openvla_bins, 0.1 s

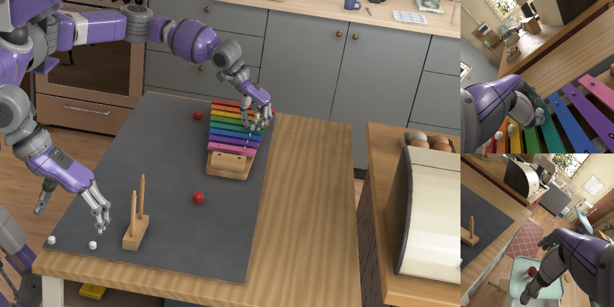R -279 109 1142, -12 87 48, 98 17 -7, 96, tips 15 -12 123, 21 106 124, 4 106 125, -13 107 122. L 66 -84 1889, -12 87 48, -98 -17 7, 17, tips 15 -31 124, 24 -63 126, 6 -63 126, -10 -40 62. Base. Camera 1767, 12 -87 -48

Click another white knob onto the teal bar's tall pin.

128 128 128 128 128 128 255 128 128 128 128 128 128 128 128 128 128 128 128 128 127 127 128 128 128 45 128 128 128 127 128 128 128 128 128 128 128 130 128 128 128
